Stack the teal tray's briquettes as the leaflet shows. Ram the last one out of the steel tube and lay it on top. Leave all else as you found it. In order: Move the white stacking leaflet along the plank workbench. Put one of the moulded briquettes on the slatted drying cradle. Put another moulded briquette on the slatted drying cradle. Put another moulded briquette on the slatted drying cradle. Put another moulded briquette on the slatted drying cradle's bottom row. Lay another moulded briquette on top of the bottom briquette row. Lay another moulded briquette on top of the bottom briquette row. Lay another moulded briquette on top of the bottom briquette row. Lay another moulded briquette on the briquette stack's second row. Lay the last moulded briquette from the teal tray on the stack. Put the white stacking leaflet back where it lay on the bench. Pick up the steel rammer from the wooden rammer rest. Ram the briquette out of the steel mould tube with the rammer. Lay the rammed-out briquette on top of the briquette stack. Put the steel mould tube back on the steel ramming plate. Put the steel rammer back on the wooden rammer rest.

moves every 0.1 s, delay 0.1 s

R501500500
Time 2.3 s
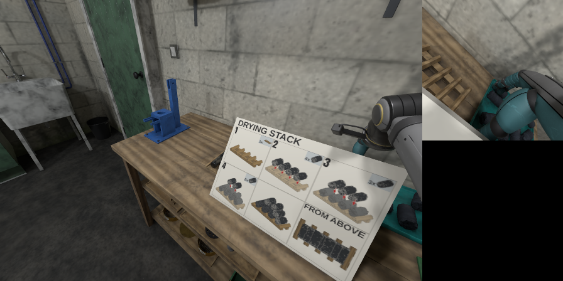C533 R602572337500600500569500572081t513490603i518589604m503590605e563556248 E543532

E490504
E466513
E432526
E400539
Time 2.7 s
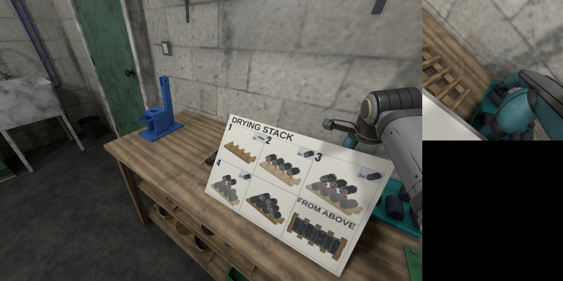C535 R590572348500600500561500579081t513490603i518589604m503590605e560555255 E537535

E377547
E371550
E382545
E409535
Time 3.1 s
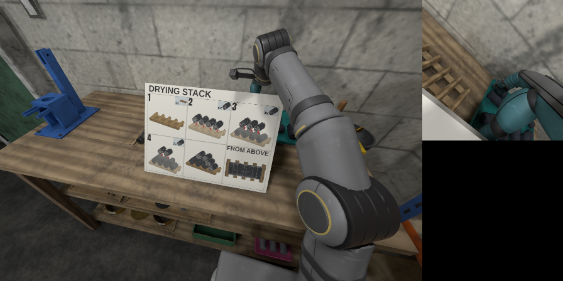C546 R521568378500600500515500599081t513490603i518589604m503590605e540551282 E508546

hold
R501499500
hold
hold
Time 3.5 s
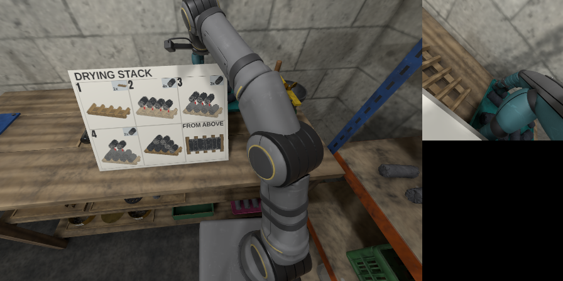C550 R493566380500600500497500600081t513490603i518589604m503590605e530550290 E497550

hold
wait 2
R500500505
R500500510
R500500513
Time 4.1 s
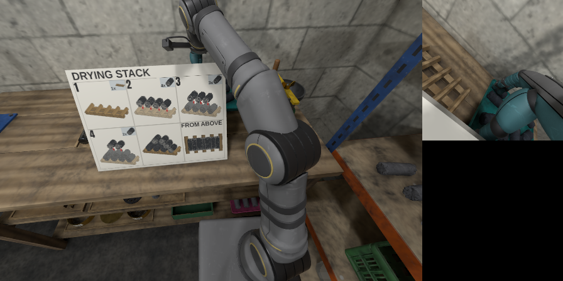C550 R493566381500600500496500600081t513490603i518589604m503590605e529551291 E497550

R500500513
R501500509
hold
hold
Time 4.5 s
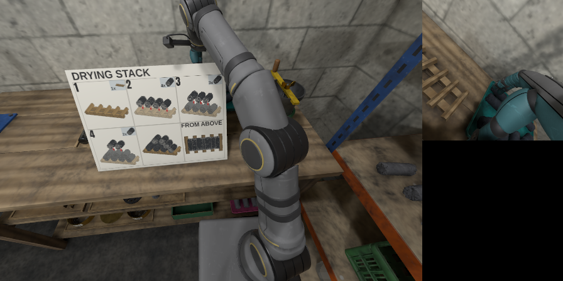C550 R493566384500600500496500600081t513490603i518589604m503590605e528553295 E497550

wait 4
R501499501
hold
hold
R501499500
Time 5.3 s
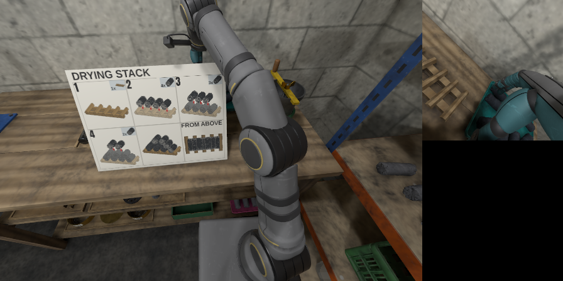C550 R493566385500600500496500600081t513490603i518589604m503590605e528553295 E497550

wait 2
R501498500
R501496500e500496500
R501491500e500491500
R500486500e500485500
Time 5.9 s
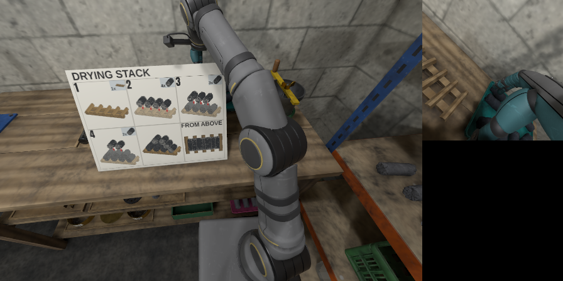C550 R493566385500600500496500600081t513490603i518589604m503590605e528553295 E497550

R500480500e500479500
R501475501e500476500
R501470501e499474502
R501465501e498475504
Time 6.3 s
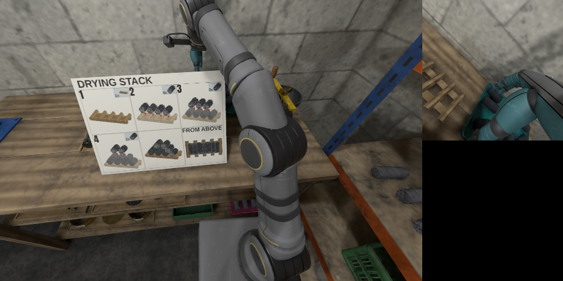C550 R493566385500600500496500600081t513490603i518589604m503590605e528553295 E497550

R500467500e498473503
R501468500e499473502
R501471500e500473501
R501472500e500473500
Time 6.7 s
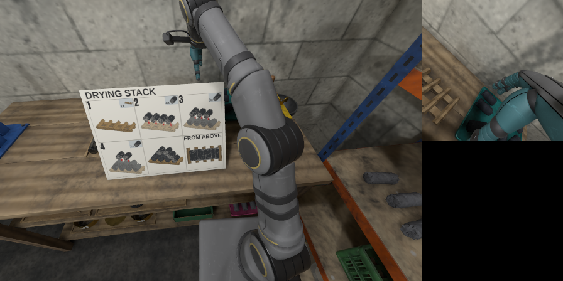C550 R493564385500600500496500600081t513490603i518589604m503590605e527554296 E497550

R501472500e500473500
R501473500e500472499
R501472500e500473500
R501473501e500473500
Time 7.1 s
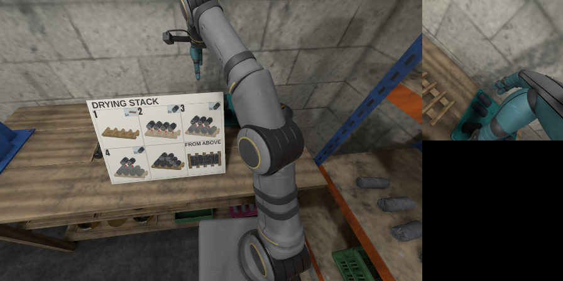C550 R493564384500600500496500600081t513490603i518589604m503590605e527554296 E497550

R501473501e500473500
R501473501e500472500
R500472500e500472500
R500472500e500472500
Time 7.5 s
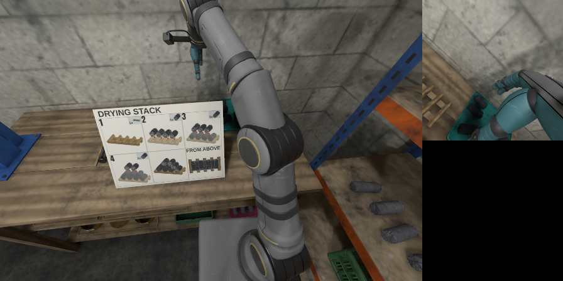C550 R493564385500600500496500600081t513490603i518589604m503590605e527554296 E497550

R501471500e500472500
R501472500e500472500
R501472500e500472500
R501473500e500472499
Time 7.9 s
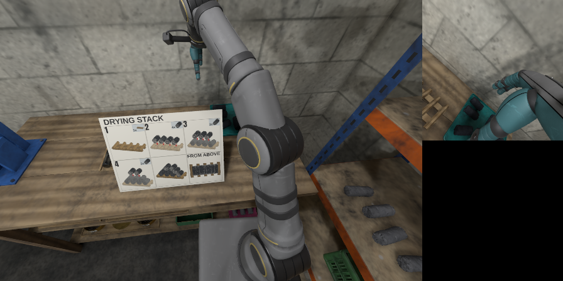C550 R493564385500600500496500600081t513490603i518589604m503590605e527554296 E497550

R501473501e500472500
R501473501e500472500
R501471500e500472501
R501472500e500472500
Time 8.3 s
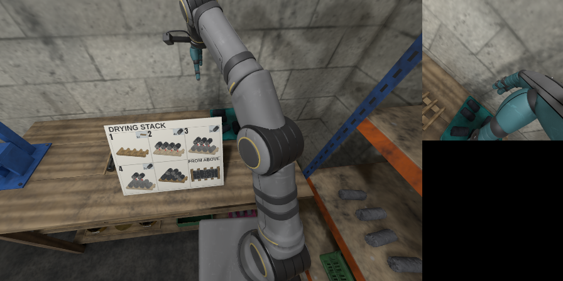C550 R493564385500600500496500600081t513490603i518589604m503590605e527554296 E497550

R501471500e500472500
R501472500e500472500
R501472500e500472500
R501473500e500472500
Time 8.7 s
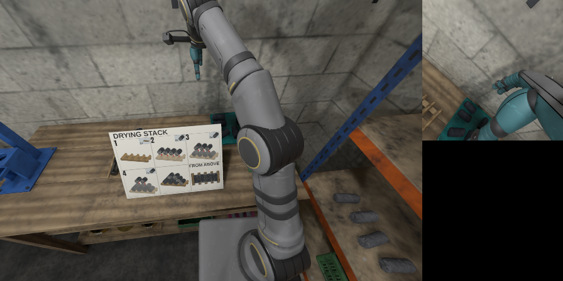C550 R493564385500600500496500600081t513490603i518589604m503590605e527554296 E497550

R501475501e501471498
R501479501e502469496
R501484501e502475496
R501489500e502484498
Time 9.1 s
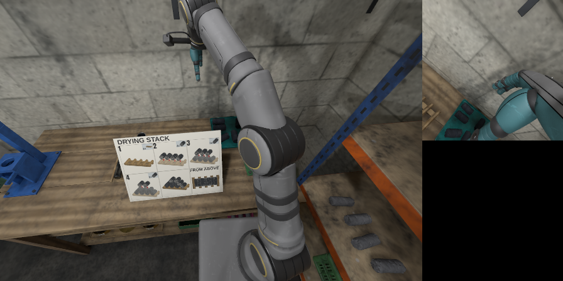C550 R493566385500600500496500600081t513490603i518589604m503590605e528553295 E497550

Re501494499
hold
hold
hold
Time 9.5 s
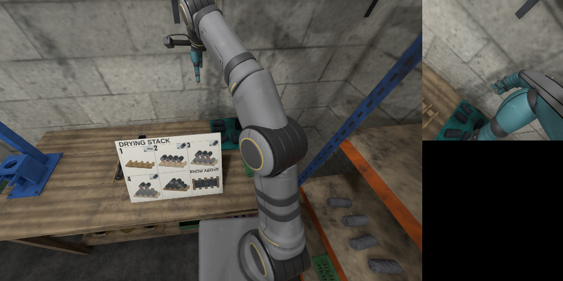C550 R493566385500600500496500600081t513490603i518589604m503590605e528553295 E497550

hold
B503502502
B513508507
B526517514
B535523520
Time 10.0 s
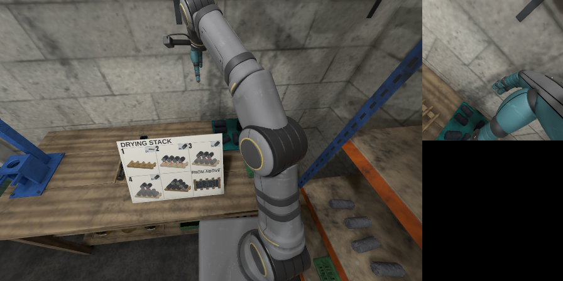C550 R493566385500600500496500600081t513490603i518589604m503590605e527553296 E497550

R498502504 B535523521
B528518516
B515510508
hold
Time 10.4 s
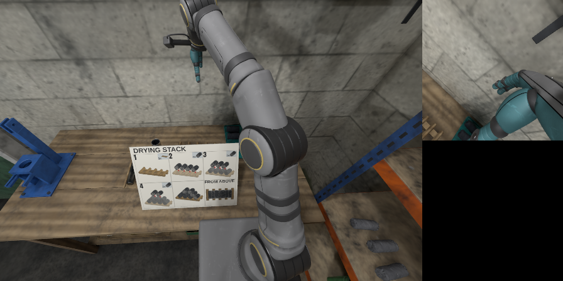C550 R493566384500600500496500600081t513490603i518589604m503590605e529553294 E497550

hold
hold
hold
R498510497496500500500t500502501i500498501m500498500
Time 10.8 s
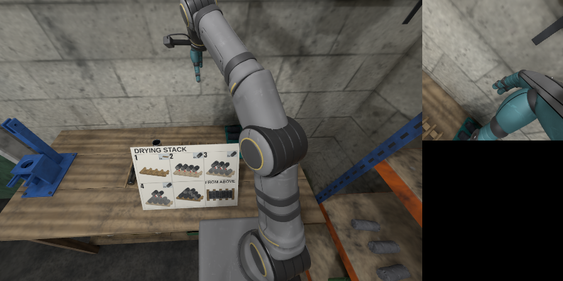C550 R493566385500600500496500600081t513490603i518589604m503590605e528553295 E497550

R496520490491500500500t500507501i500493501m500492500
R492533484485500499500t500511501i500489501m500488500
R488543480481500499500t500512500i500488500m500488500
R485550477477500499500t500512500i500489500m500488500
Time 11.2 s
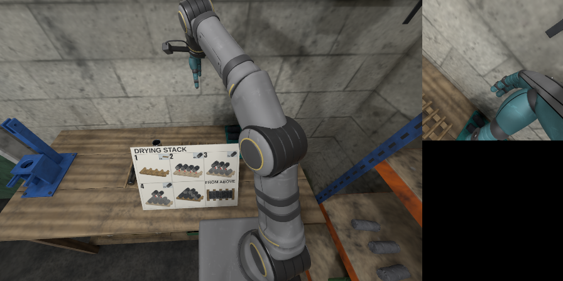C550 R490575380501599487496513599066t513500605i518578606m503579605e528553295 E497550

R485554475476500499500t500505500i500499500m500497500
R485556473475500499500t500509500i500494500m500496500
R485557473475500499500t500503500i500498500m500498500
R484558472476500499500t500504500i500496500m500495500
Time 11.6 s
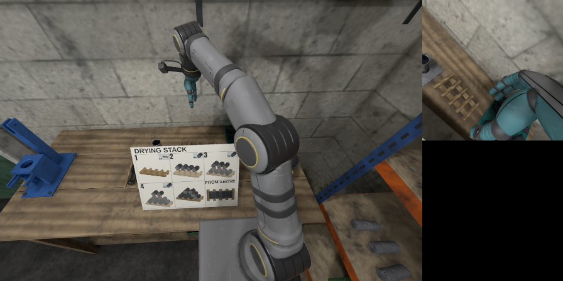C550 R485592371502592461497539592051t513509604i518571605m503573605e526555298 E497550

R484558472478500499500t500504500i500498500m500498500
R485556471479501499500t501514498i500491499m500496499
R487552473480500499500t500502500i500499500m500499500
R491542477483500500500t500497500i500501500m500499500
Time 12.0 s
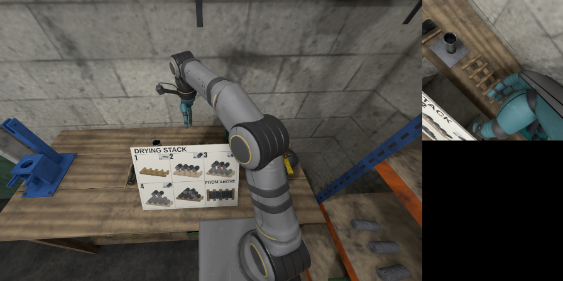C550 R480610361502580440498560580038t513517604i518566605m504569605e524558302 E497550

R495531482487500500500i500503500
R499518489
R500508494
hold
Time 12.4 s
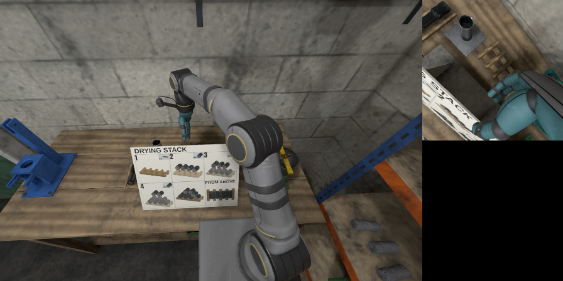C550 R478618356502573431498569573046t513510604i518569605m504569605e523560304 E497550

hold
hold
R501507492t500503500i500497500m500497500
R501514484499500500500t500506500i500491500m500492500
R501520478i500489500m500489500
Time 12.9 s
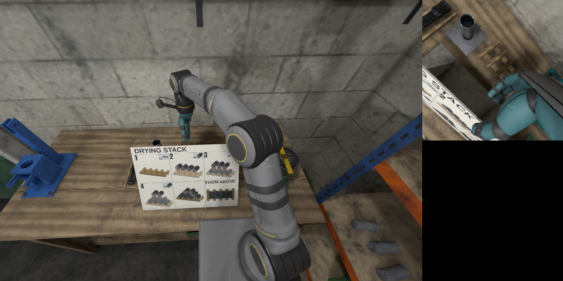C550 R478620355502573431498569573044t513511604i518567605m504568605e524559302 E497550

R501520479t500505500i500495500m500495500
R501514485t500504500i500496500m500495500
Rt500504500
Rt500504500
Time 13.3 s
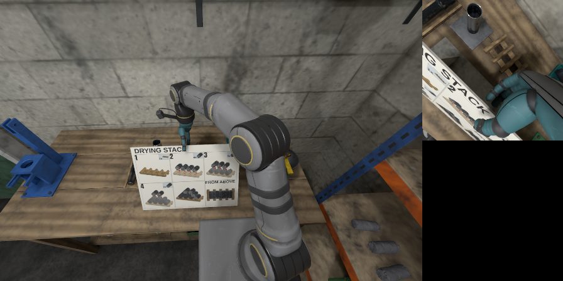C550 R478625349502572431498569572030t513517604i518559605m504559605e525556300 E497550

R501500500t500501500
Rt500507499i500495499m500497499
Rt500501500i500499500m500499500
Rt500508498i500495499m500497499
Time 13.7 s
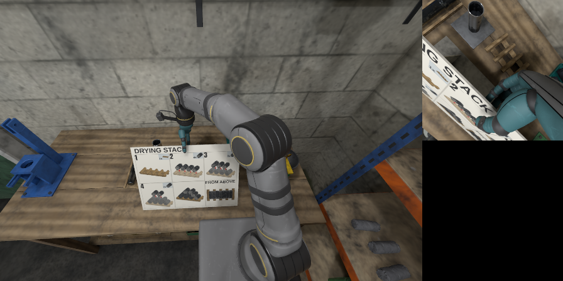C550 R478626348502572431498569572021t513522604i518555605m504556605e525556299 E497550

Rt500502501i500497501m500496501
R501500500t500503500
Rt500501501i500497501m500496501
Rt500504500i500494500m500494500
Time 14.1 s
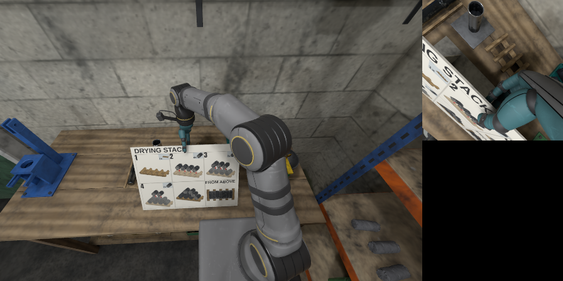C550 R478626348502572431498569572015t513525604i518552606m504552606e525556300 E497550

Ri500494499m500494499
Rt500504500i500493499m500494499
Rt500504500i500494500m500494500
Rt499504500
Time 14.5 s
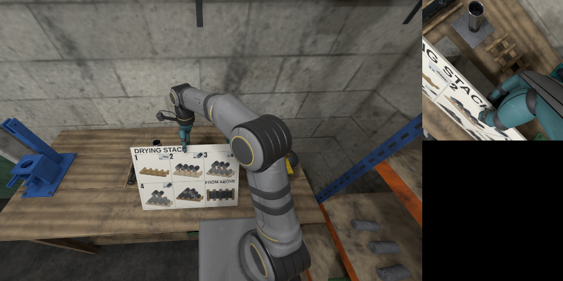C550 R478626348502572431498569572004t513529604i518545606m504546605e525556299 E497550

Rt499504500i500501500m500496500
Rt500505499i500495498m500498499
Rt502516494i499488495m500495497
R501496500t503525487i498481491m501491494
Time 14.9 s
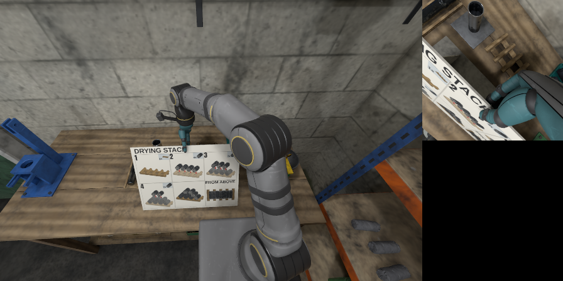C550 R478626348502572431498569572000t513531605i518543605m503544606e525556299 E497550

R501491500t504527485i497481490m501490494
R501485496t504527486i497480490m501489494
R499481490
R497482480500500500500
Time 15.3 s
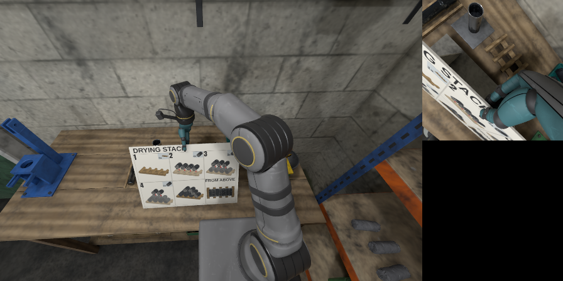C550 R478623347502572431498569572000t513532604i518542605m501543605e525555298 E497550

R495487469t504528486m503490495
R493493461
R491497457
R485498458
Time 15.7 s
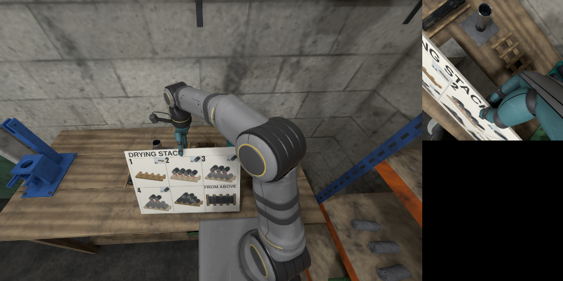C550 R476620336502573432498569573000t514532604i518542605m504542605e527551290 E497550

R477498461
R468499469
R461500479
R456501487
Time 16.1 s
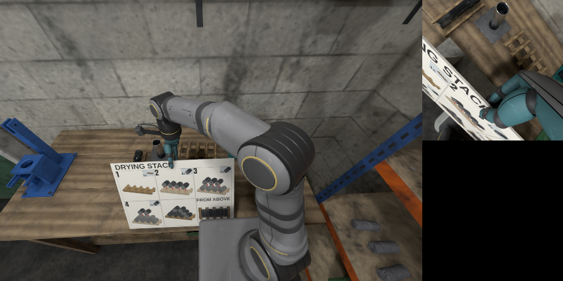C550 R466620326503573431498569573000t514532604i518542605m504542605e525550287 E497550

R455501493
R457501496
R461500498
R467500498
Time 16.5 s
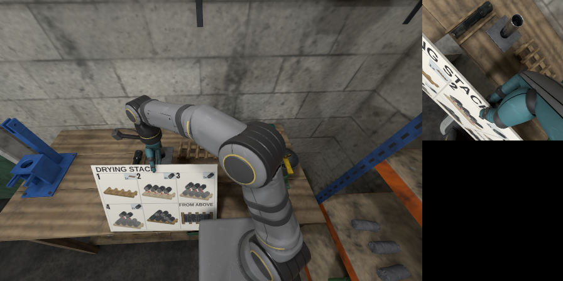C550 R452620324503573431498569573000t514532604i518542605m504542605e518555292 E497550

R474500499
R482500499
hold
hold
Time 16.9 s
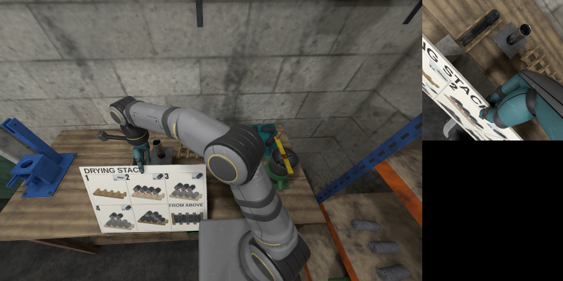C550 R445621323503573431498569573000t513532604i518542605m504542605e513558294 E497550

hold
hold
R499501500
R496504500
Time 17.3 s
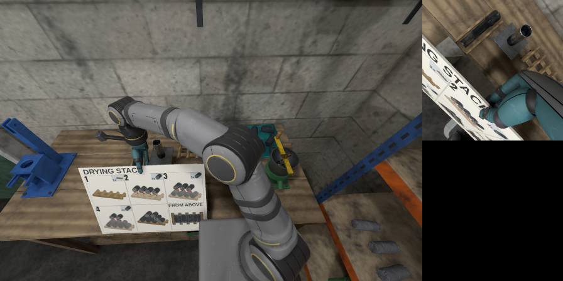C550 R444621323502573431498569573000t514532604i518542605m504542605e513558295 E497550

R494508500499499500500
R494510500
R496511500
R498510500
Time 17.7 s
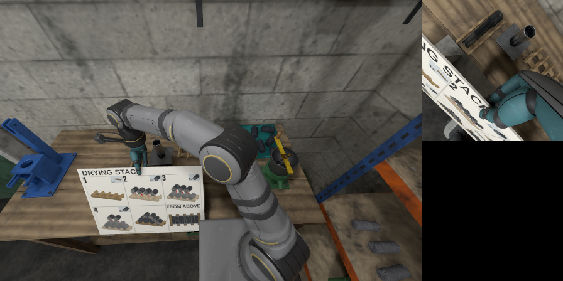C550 R442624323503572431497569572000t514532604i518542605m504542605e511560296 E497550

hold
R501503500
hold
hold
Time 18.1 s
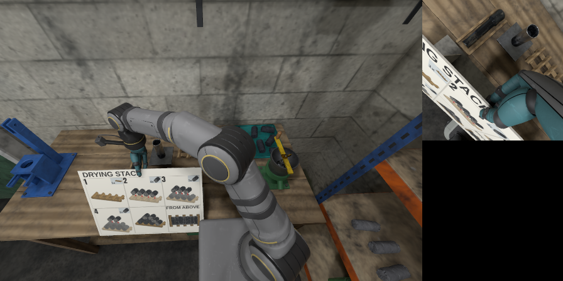C550 R442626323503572431497569572000t513532604i518542605m504542605e510561296 E497550

hold
R501499500500500500500t502525488i498485492m500492495
Rt502519493i499494497m500496497
Rt499496502i501521503m499516502
Rt498462500i502547498m499544499
Rt500440489i502561487m500560490
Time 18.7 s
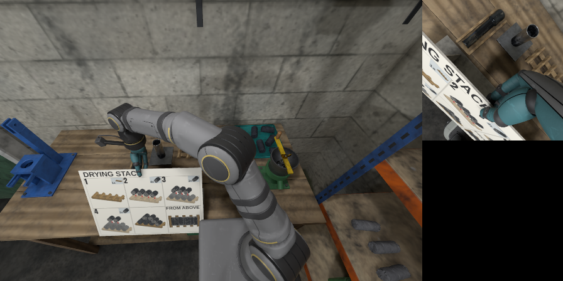C550 R442626323503572431497569572020t513526606i519560608m503557607e510561296 E497550

Rt499447487i499550482m500552485
Rt500467485
Rt500485489i498510492
Ri499503497m500505496
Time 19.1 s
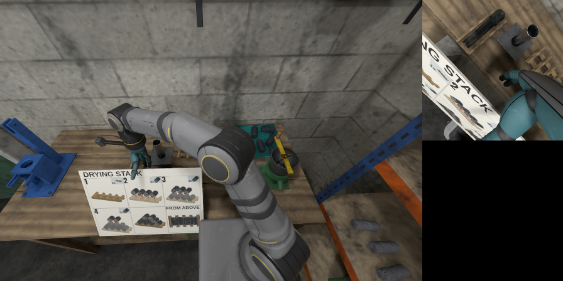C550 R442626323503572431497569572081t512472592i518609591m503608593e510561296 E497550

hold
R501497503t500505504i500493505m500493505
R501493506t500511509i500488509m500488509
R501488512i500488509m500488509
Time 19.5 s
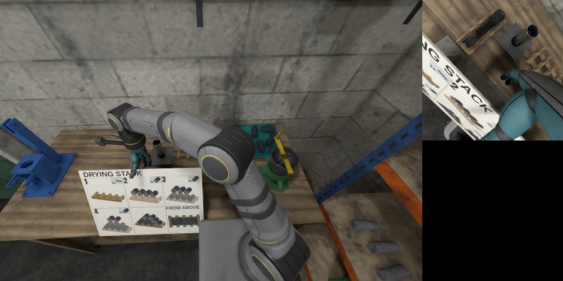C550 R442625324503572431497569572081t513474593i518604595m503605596e510561296 E497550

R500482517t500508506i500495504m500495504
R501478519501501500500t500503502m500499500
R504477515503504500500t500503501i500493503m500496501
R512481515505509499500t500496497i500498501m500498501
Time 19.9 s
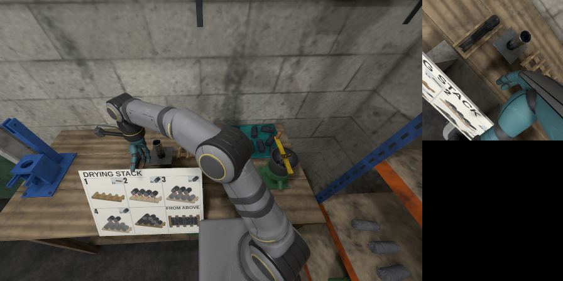C550 R442619329502573432498568573081t513481599i518598599m503599600e509563298 E497550

R523488518508515499500t500501500
R533499527511519498500t500505502i500497501m500499500
R542510534512520498500t500501500i500501499m501500500
R547518539513521498500t500501501i500498501m500499501
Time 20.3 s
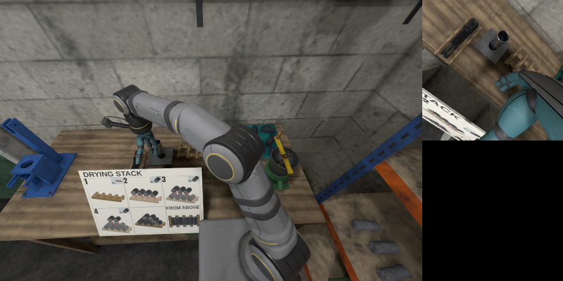C550 R450618336492580440513560579081t513484600i518594601m503596601e514557295 E497550

R550523541513521498500t500506502i500495502m500497501
R550524540513522498500t500499500i500502499m500501500
R549525540514522498500i500503499
R548525539514522498500
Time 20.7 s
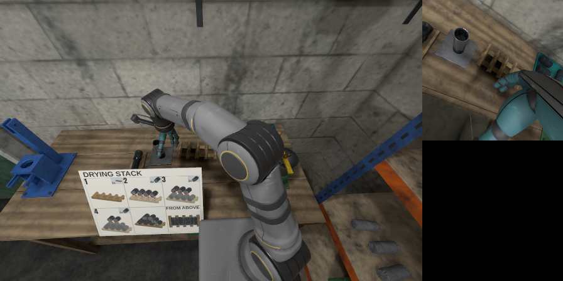C550 R465626350481588455534548581081t513484600i518595600m504597601e520554292 E497550

R548525539514522497500m500501500
R548525539513522497500
R547525539513522497500
R547526539514522498500
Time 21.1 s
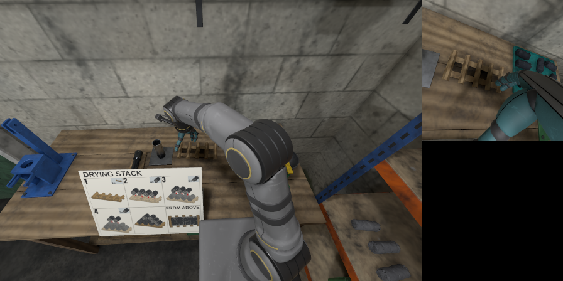C550 R480634363475593474555535576081t513482599i518597600m504598601e522553293 E497550

R547526539514522498500
R547526538514522498500
R547525539514522498500
R547526538514522497500
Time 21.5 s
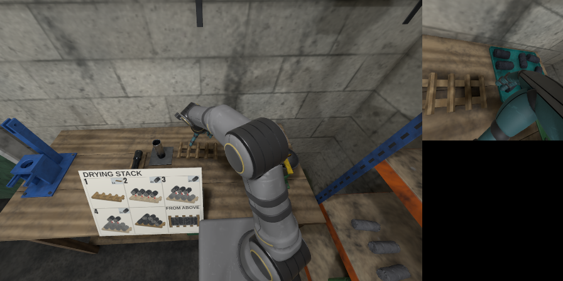C550 R495643375474596495573523565081t513482599i518597600m504598601e521556296 E497550

R546526539514522497500
R546526539514522497500
R545526539514522498500
R546526539514522498500e490527525
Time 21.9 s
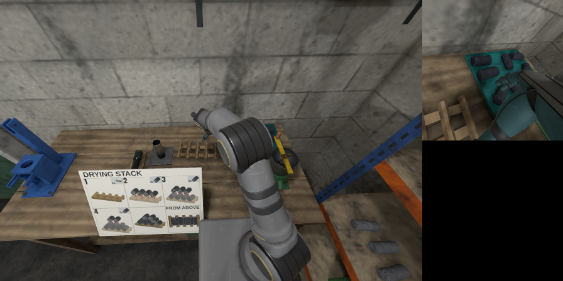C550 R510651388478596515587512547081t513482599i518597600m504598601e517562303 E497550

R545527539514522498500
R546527540513522498500
R546528541513521498500
R546529540513520498500
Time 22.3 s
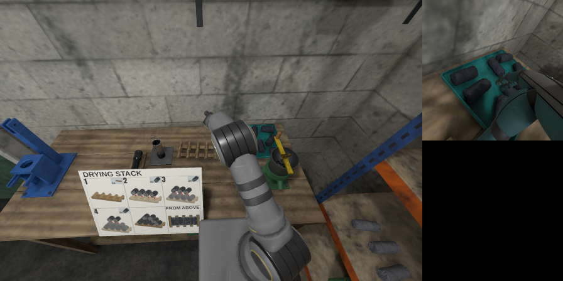C550 R525660402486593533596505526081t513482599i518597600m504598601e515572312 E497550

R543531538513519498500
R535530531511517498500
R525527522509514498500
R515520512506510499500
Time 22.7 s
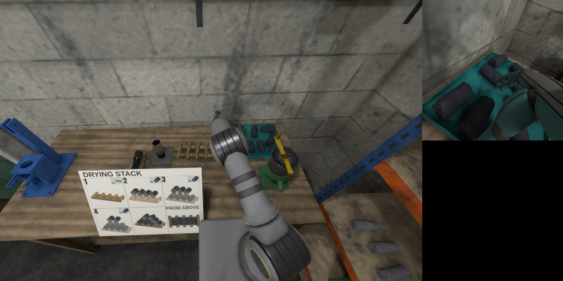C550 R538669412496589546600501507081t513482599i518597600m504598601e515587320 E497550

R507512506
hold
R501501501501501500500
hold
